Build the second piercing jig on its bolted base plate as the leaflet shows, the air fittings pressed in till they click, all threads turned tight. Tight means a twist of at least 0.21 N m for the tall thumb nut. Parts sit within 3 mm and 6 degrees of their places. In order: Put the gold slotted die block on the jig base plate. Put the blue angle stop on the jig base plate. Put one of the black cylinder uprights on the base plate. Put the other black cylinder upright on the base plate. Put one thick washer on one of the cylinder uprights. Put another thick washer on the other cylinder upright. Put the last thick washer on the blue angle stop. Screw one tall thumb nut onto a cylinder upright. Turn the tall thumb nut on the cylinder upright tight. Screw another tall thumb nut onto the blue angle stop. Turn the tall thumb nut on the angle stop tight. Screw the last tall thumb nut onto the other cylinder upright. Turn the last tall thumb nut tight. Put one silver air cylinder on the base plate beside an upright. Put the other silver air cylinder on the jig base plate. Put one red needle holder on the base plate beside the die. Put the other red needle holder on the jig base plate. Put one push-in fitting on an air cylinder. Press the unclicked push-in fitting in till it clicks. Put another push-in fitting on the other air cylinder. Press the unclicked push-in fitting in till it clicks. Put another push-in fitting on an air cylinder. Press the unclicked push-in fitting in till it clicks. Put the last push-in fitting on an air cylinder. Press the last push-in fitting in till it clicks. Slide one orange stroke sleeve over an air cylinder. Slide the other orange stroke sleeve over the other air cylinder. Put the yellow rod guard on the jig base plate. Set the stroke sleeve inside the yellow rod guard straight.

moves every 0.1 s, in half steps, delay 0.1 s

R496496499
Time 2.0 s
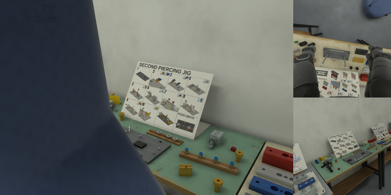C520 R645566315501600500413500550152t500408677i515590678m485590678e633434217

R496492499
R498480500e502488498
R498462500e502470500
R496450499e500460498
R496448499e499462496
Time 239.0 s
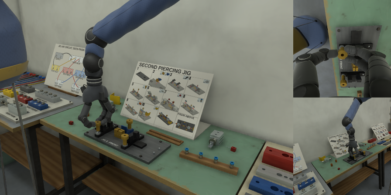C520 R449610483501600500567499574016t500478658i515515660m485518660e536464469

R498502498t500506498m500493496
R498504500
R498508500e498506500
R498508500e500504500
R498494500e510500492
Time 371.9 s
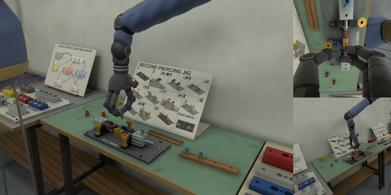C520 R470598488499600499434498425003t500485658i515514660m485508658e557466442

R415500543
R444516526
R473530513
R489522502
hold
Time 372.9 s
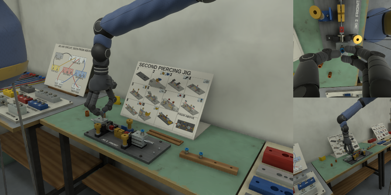C520 R451603498498600499433497425003t500485659i515514660m485508658e543472460

hold
hold
R496500497511500496500
R496502497520500493500
R496500497513500496500
hold
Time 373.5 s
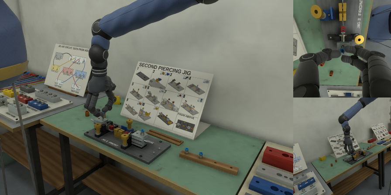C520 R451603498500600507434505425003t500485659i515514660m485508658e543473460

hold
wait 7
R498498500
R498500500
hold
hold
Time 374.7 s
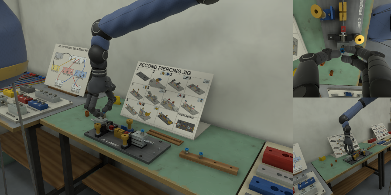C520 R451604498500600507433506426003t500485659i515514660m485508658e544474459

R498498498
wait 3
R496498497498500500500
R496500497
hold
R498502500
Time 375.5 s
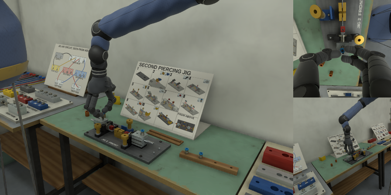C520 R451604498500600506433505425003t500485659i515514660m485508658e543474459

R498502498
R496502497
R496502497
R498504500
R498506500e505500497
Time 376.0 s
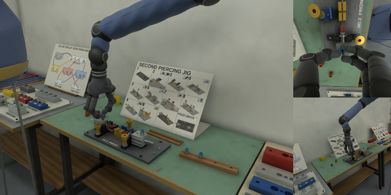C520 R451605498500600506433505425003t500485659i515514660m485508658e543475459

hold
hold
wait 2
Rt500503499i500495497
Rt500501500i500498499
Rt500499500i500501500m500501500
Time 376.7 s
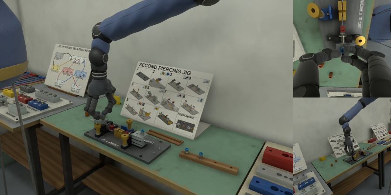C520 R451606498500600506433505425003t500485659i515514660m485508658e543475460

Rt500498500i500502500m500502500
Rt500496500i500504500m500504500
Rt500495500i500505500m500505500
Rt500495500i500505500m500509501
Rm500508502
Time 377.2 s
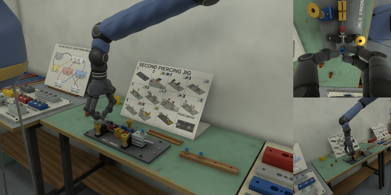C520 R451606498500600506433505425011t500481659i515518661m485511658e543475460

Rm500506502
hold
hold
Rm500501500
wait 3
R496486499496500499500
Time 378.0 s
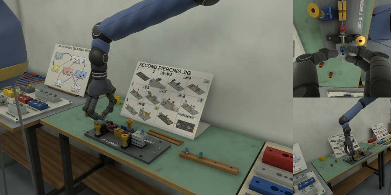C520 R451606498500600506433505425020t500478659i515521661m485520660e543475460

R496476497490500498500
R496478489490500498500
R493488480494500499500
R492498478
R492506480
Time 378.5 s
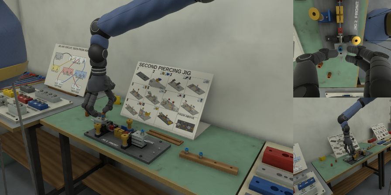C520 R450603495501600501434501425020t500478659i515521661m485520660e542472462

R494510489
R496510497
R498512500
R498516498
R498520498t500498502i500499499
